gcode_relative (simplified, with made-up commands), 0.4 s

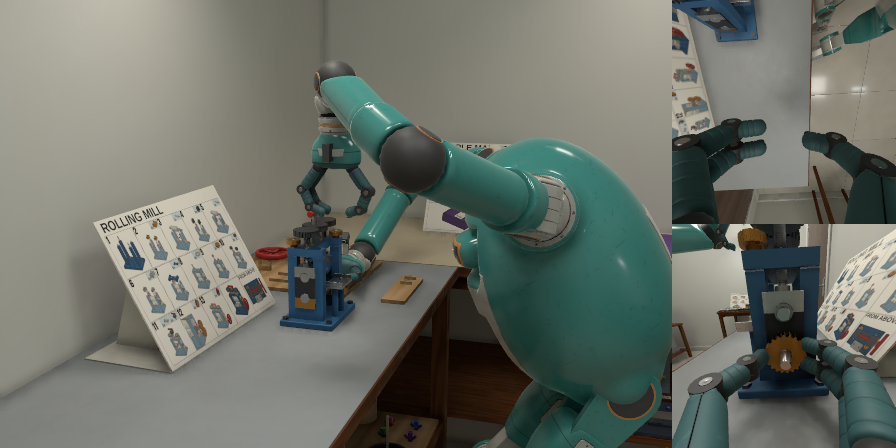R 450 -128 861, 26 97 3, 97 -26 0, 32, tips 0 -24 144, 12 25 146, -12 24 146. L 411 211 1076, 0 1 -100, -93 36 1, 34, tips 0 26 130, 12 -25 130, -12 -25 130. Base. Camera 313 1592 1369, 7 -97 -22, -100 -7 -1

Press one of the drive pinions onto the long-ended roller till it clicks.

T1 G91 G1 X1.3 Y6.1 Z-0.6 A0.0 B0.0 C0.0 S17.3
T2 G91 G1 X0.0 Y0.0 Z0.0 A0.0 B0.0 C0.0 S34.4
